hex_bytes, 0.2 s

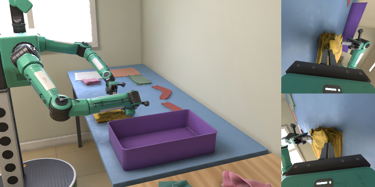R -103 678 1581, -27 62 74, 20 78 -59, 3. L -165 682 1746, 29 50 -82, 18 -87 -47, 5. Base. Camera 740, -1 34 94, 100 2 0

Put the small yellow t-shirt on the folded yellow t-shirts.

7FD7D9832800800800F837F77E47D1800800800FFF800800800
